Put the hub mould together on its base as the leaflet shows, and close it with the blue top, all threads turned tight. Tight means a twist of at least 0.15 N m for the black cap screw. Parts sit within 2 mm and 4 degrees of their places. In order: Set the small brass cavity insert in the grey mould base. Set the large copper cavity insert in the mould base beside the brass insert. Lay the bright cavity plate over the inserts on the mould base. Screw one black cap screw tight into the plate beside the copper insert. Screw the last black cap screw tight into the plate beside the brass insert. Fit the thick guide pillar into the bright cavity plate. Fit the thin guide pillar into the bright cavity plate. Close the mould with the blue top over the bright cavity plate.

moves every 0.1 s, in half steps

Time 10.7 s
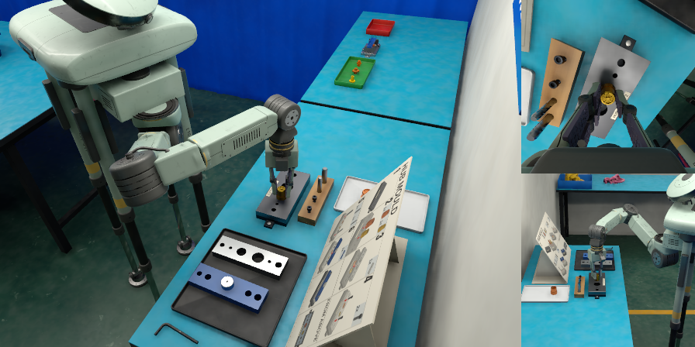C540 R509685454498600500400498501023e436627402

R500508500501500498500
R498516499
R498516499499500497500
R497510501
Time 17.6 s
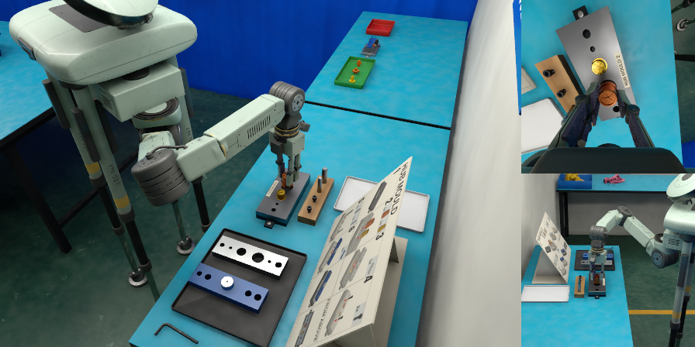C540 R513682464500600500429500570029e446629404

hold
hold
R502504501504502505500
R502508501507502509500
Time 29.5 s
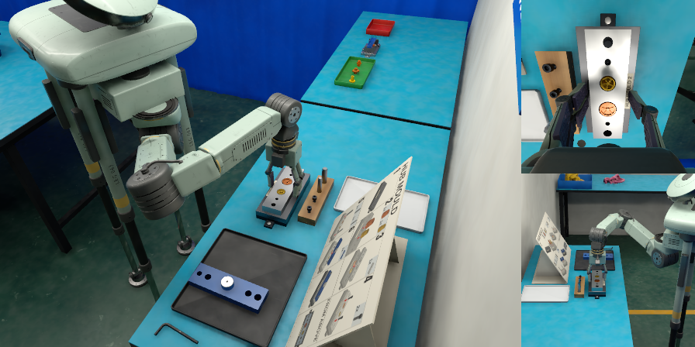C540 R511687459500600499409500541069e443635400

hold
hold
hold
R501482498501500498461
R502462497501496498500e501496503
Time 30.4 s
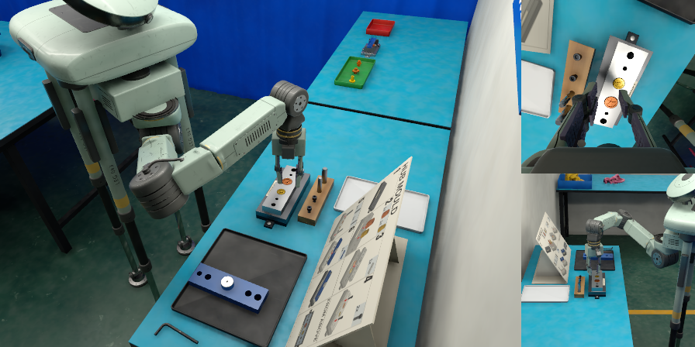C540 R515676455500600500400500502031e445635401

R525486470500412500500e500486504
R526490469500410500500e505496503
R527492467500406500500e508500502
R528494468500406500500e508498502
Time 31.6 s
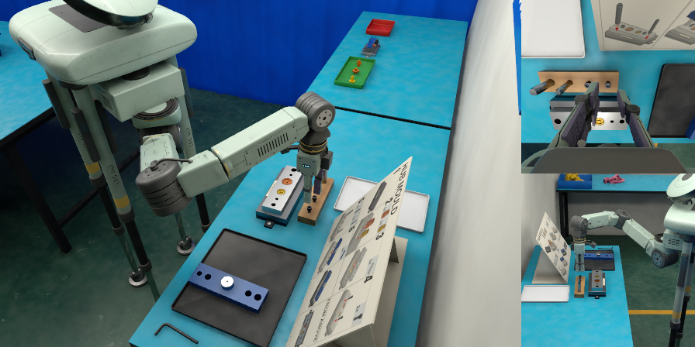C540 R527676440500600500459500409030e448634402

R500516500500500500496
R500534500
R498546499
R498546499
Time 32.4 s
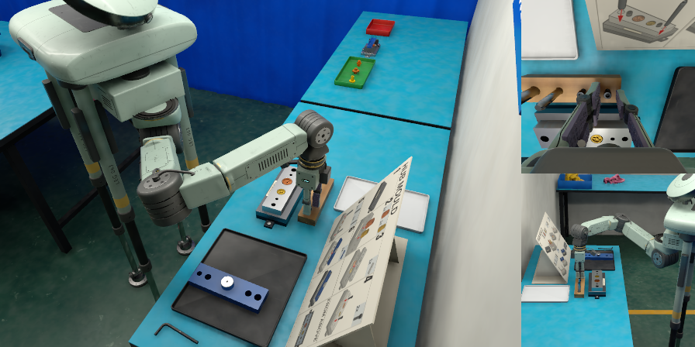C540 R527688440500600500459500409026e447640400

R500500500
R500500500500500500474
hold
R500500500
hold
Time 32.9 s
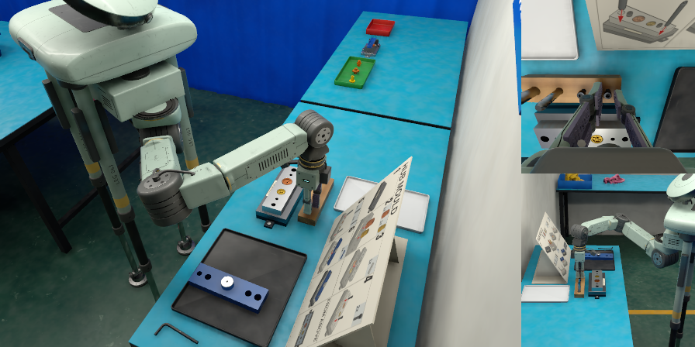C540 R527688440500600500459500409016e447640400

hold
hold
hold
hold
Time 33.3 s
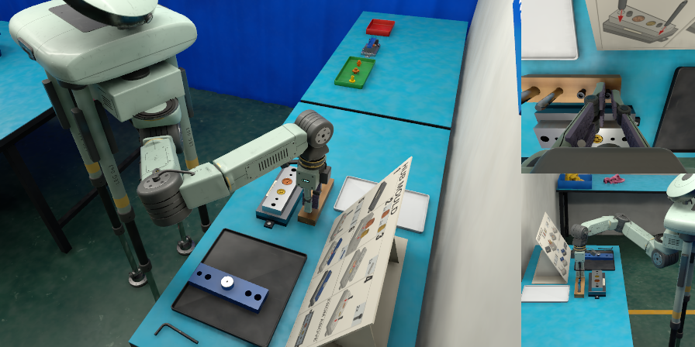C540 R527688440500600500459500409009e447640400

R500484500
R499466502
R497450510500498500500
R493444519500490500500
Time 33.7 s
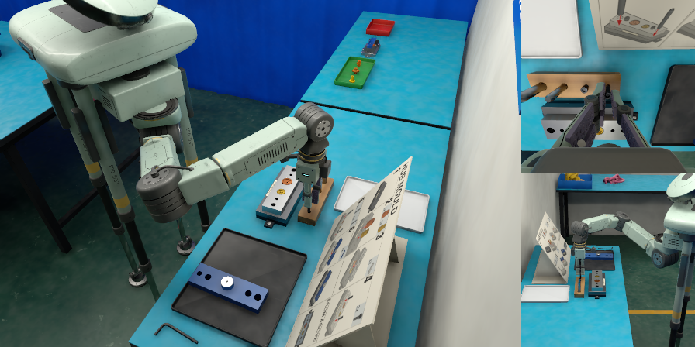C540 R527682440500600500460500408009e447637401

R485450545500462500500
R478460568500436500500
R474474582500420500500
R472486586500418500500
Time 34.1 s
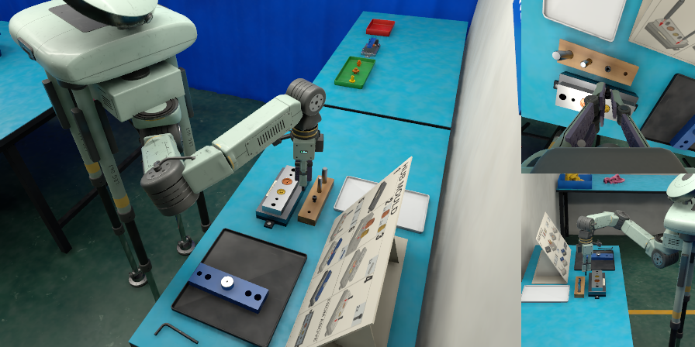C540 R523673453500600500498500400009e451635403

R470496585502422501500
R472502581502434501500
R480510560501460503500
R488514539
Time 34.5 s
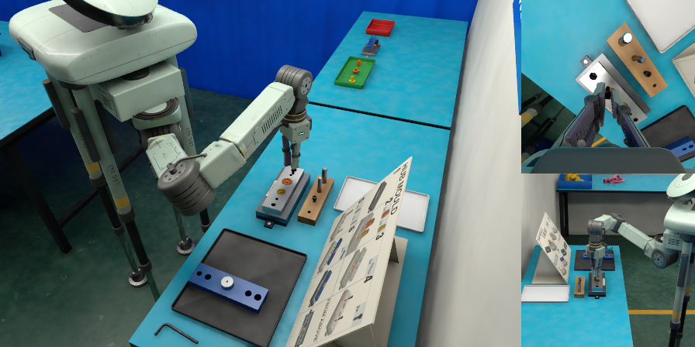C540 R517673469500600500543500410009e459637405

R493512519500498500500
hold
hold
hold
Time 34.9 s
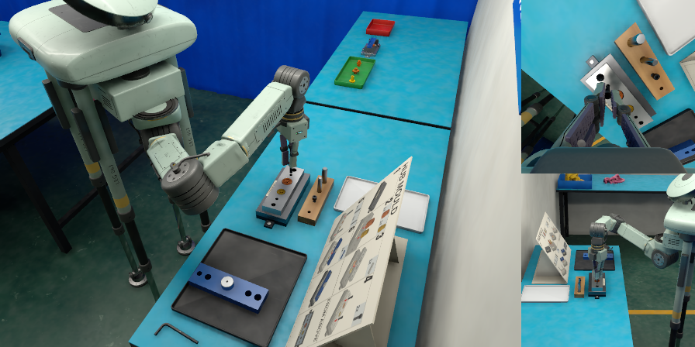C540 R517675471500600499544499410009e460638405

R500504500
R501508498
R501510498
R500510500
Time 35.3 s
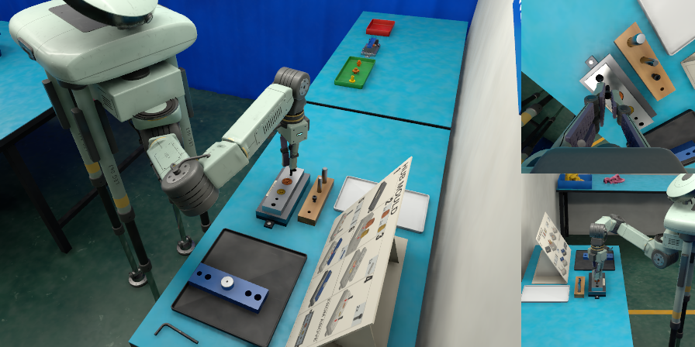C540 R517676471500600500544500410009e460638405

R500510500
R500508500
R500506500
hold
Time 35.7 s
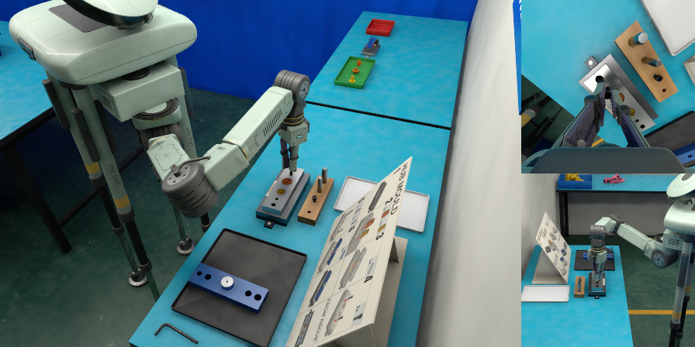C540 R517678471500600500544500410009e460639405

hold
hold
R500512500
R500524500
R500526500
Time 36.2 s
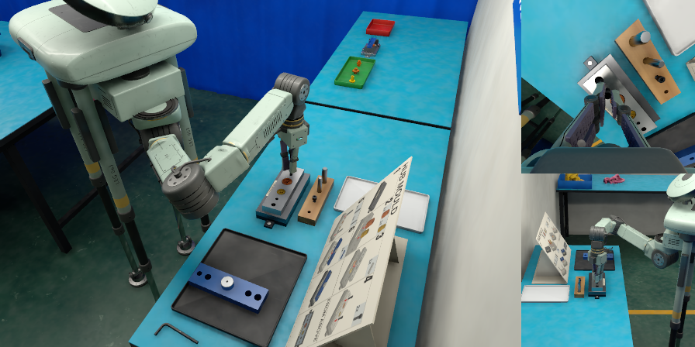C540 R517680471500600500543500410009e460640405

R500518500
R500510500
hold
hold
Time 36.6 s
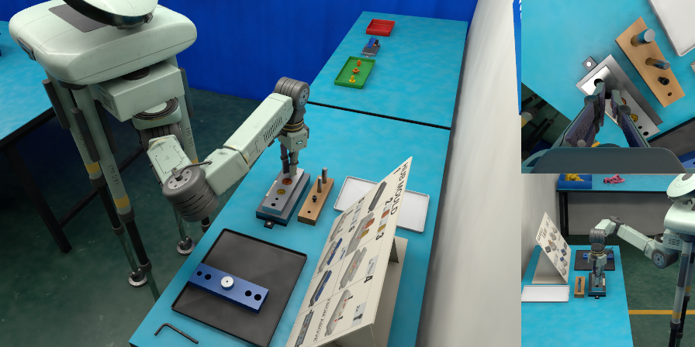C540 R517683471500600500543500410009e460642404

R500502500500548500500e488478500
R500502500500598500500
R500502500500620500500
R500502500500620500500
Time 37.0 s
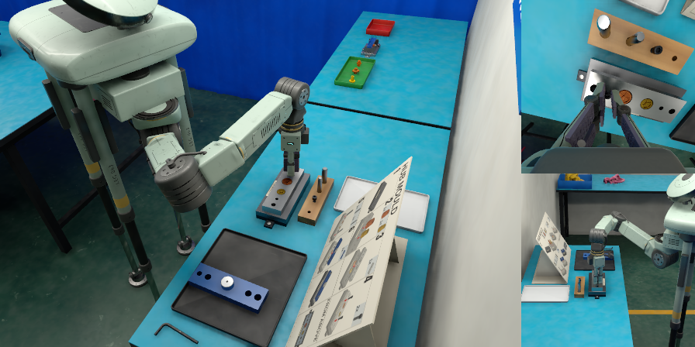C540 R517683471500600500480500402009e457635405

R500502500500620500500
R500502500500622500500e487470506
R500502500500618500500e492486502
R500502500500622500500e498500499
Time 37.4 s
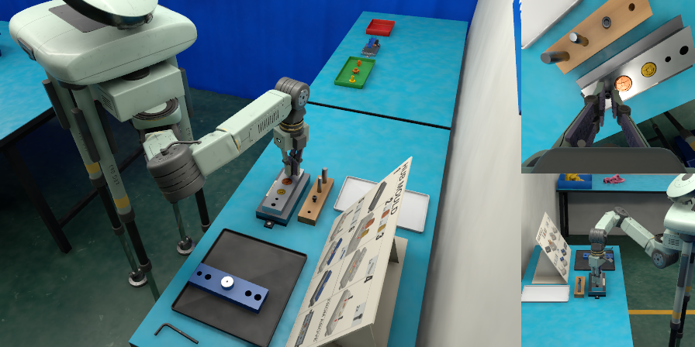C540 R516683471500600500412500453009e454628406

R499502502500620500500e500502500
R499502502500620500500e500500500
R502502501500620500500e503504499
R502502501500620500500e502498501
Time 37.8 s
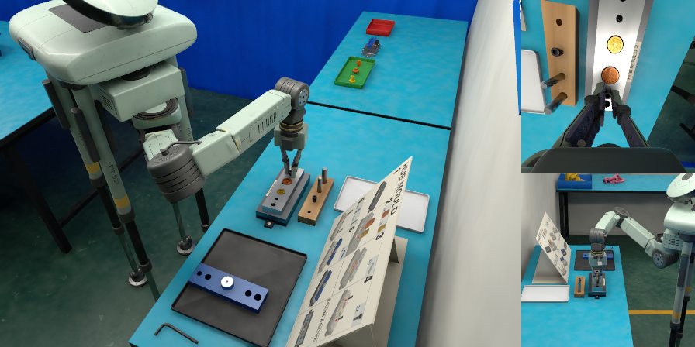C540 R516683471500600500407500538009e454628406

R502502501500620500500e503504499
R502502501500620500500e502500501
R502502501500622500500e502502501
R502502501500622500500e503504499
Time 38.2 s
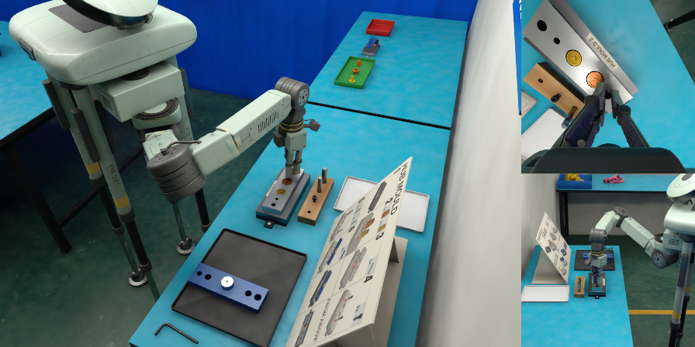C540 R517683472500600500469500595009e454628406

R502502501500622500500e502498501
R502502501500622500500e503504499
R502502501500622500500e500500500
R501502498500620500500e502502501
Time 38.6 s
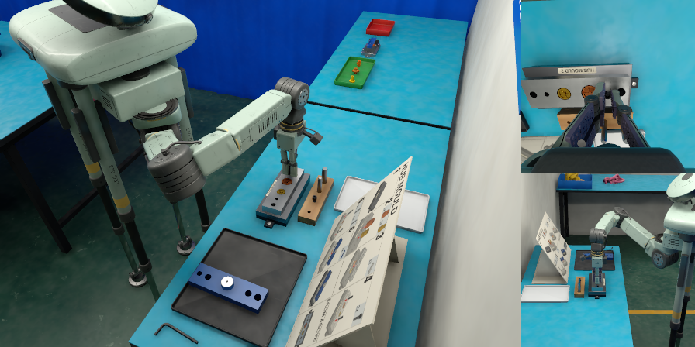C540 R517683472500600500553500585009e454628406

R501502498500620500500e503502502
R501502498500622500500e502502501
R500502500500620500500e503506499
R500502500500614500500e500498500
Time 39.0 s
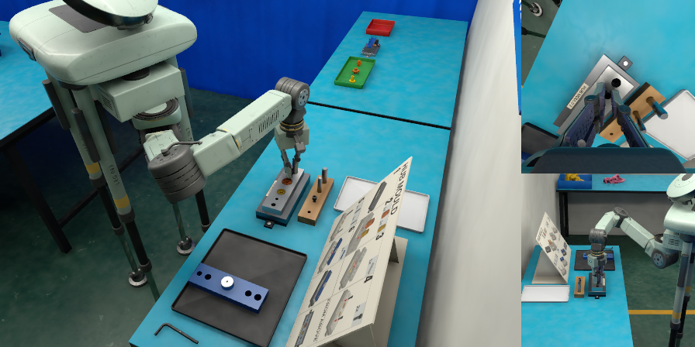C540 R517683471500600500599500515009e454629406

R500502500500574500500
hold
hold
hold
R500502500500500500512
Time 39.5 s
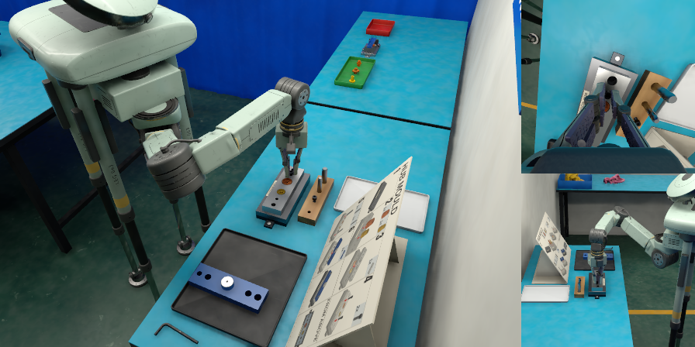C540 R517683471500600500600500492009e454627407

hold
hold
hold
R500500500
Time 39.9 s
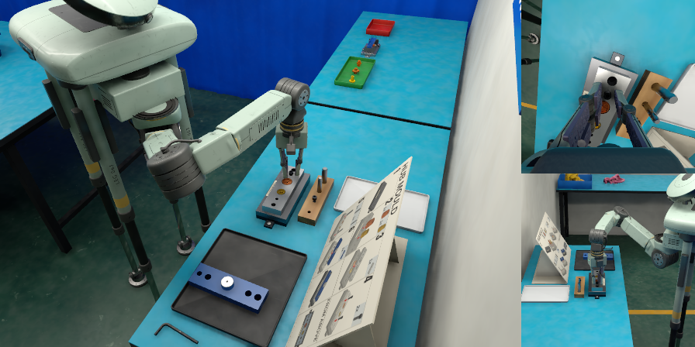C540 R517683471500600500600500492021e454627407

hold
R500500500500472500500
R500498500500426500500
R500498500500392500500e522554490
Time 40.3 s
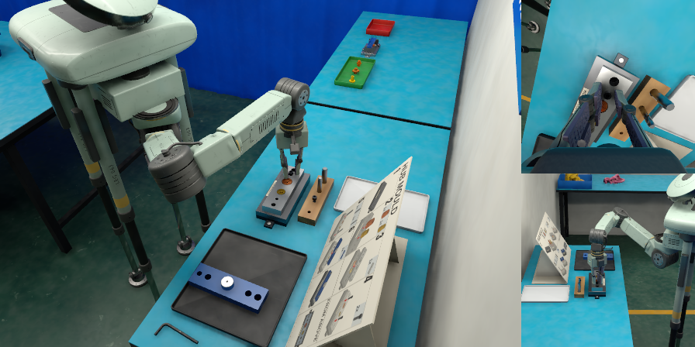C540 R517683471500600500599500515021e455630406

R502498501500380500500
R499500502500378500500e515532498
R499500502500380500500e505512499
R497500501500378500500e500502500
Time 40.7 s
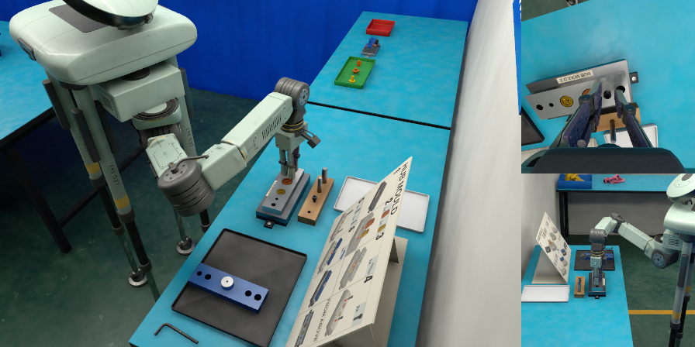C540 R517683472500600500561500579021e458638405

R500500500500380500500e502502501
R500500500500378500500e496492500
R500500500500380500500e500498500
R498500499500376500500e497494501
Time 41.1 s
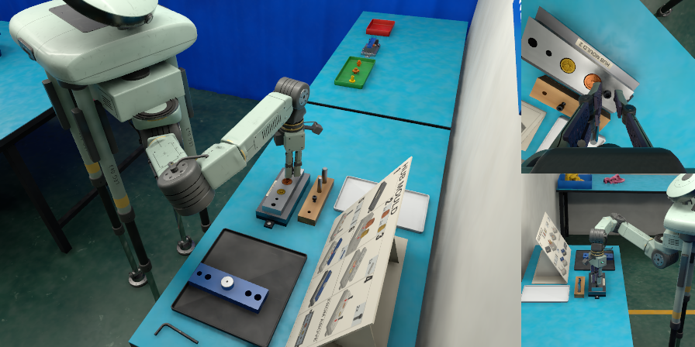C540 R517683472500600500468500595021e458637405

R498500499500380500500
R498500499500380500500e498500499
R500500500500380500500e500500500
R500500500500380500500e496492500
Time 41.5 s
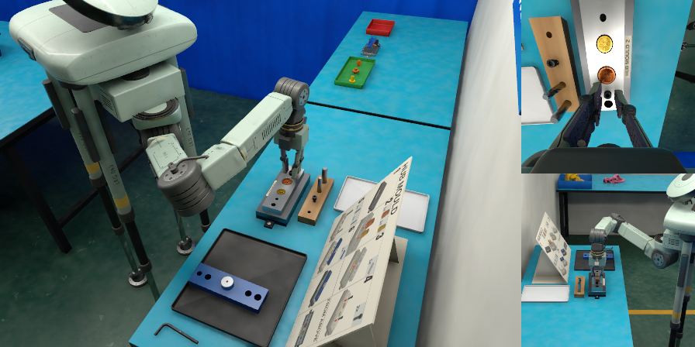C540 R516683471500600500411500546021e458638404

R501500498500380500500e501506498
R499500497500378500500e497496501
R500500500500380500500e501506498
R500500500500380500500e497498498
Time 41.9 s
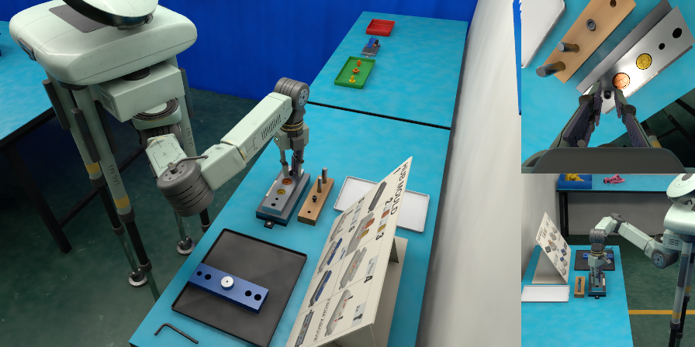C540 R516683471500600500412500453021e458638404

R500500500500378500500e499494502
R501500498500380500500e497494501
R503500499500378500500e503500502
R503500499500380500500e503500502
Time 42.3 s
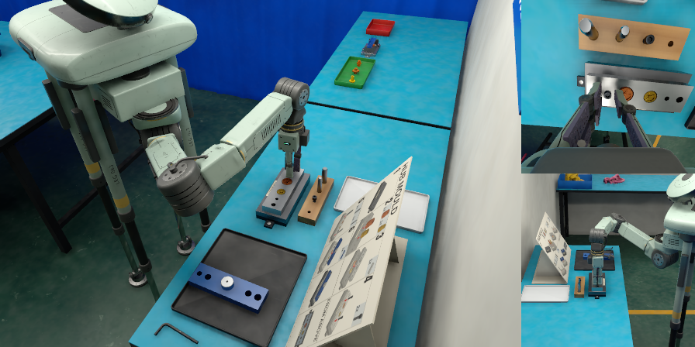C540 R517683471500600500479500402021e458638404

R500500500500378500500
R500500500500406500479
R500502500500452500500
hold
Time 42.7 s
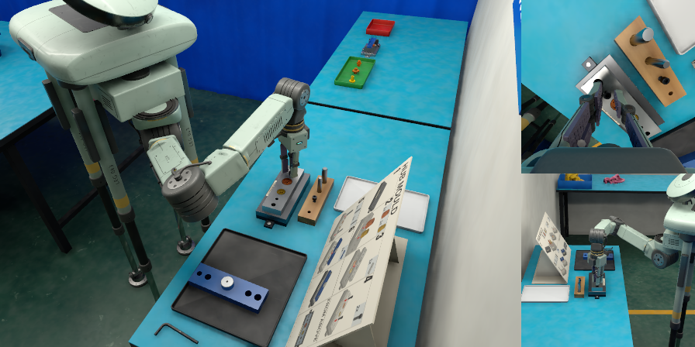C540 R517683471500600500543500410017e459642404

hold
hold
hold
R500500500500526500500
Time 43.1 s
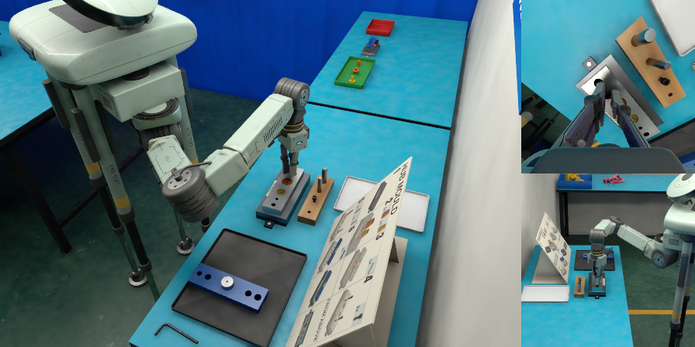C540 R517683471500600500544500410009e459642404

R500500500500572500500
R500500500500608500500e478450506
R500500500500618500500
R500500500500622500500
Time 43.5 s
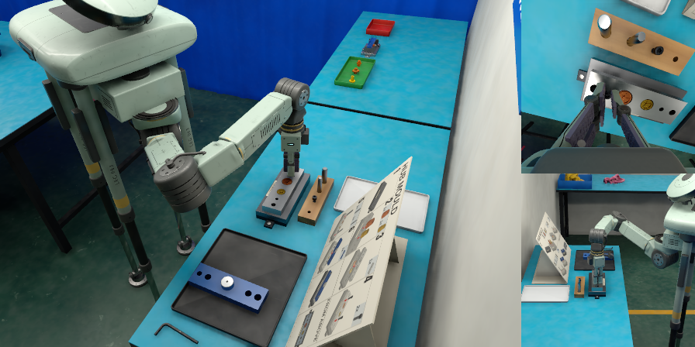C540 R517683471500600500479500402009e456634405

R500500500500622500500e489468507
R500500500498622499500e494480506
R500500500500620500500e502500501
R500500500500620500500e502500501
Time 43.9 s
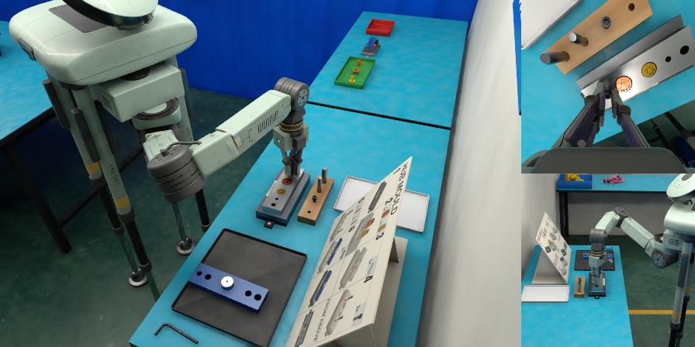C540 R516683471500600500417500444009e454629406

R500500500500620500500e502500501
R502500501500620500500e498492503
R502500501500620500500e501496503
R502500501500622500500e502500501
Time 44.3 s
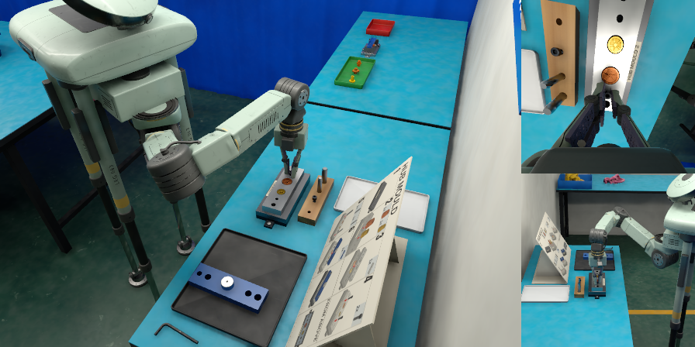C540 R516683471500600500407500538009e454628406

R502500501500620500500e500498500
R502500501500620500500e503504499
R502500501500622500500e499496502
R502500501500622500500e503504499
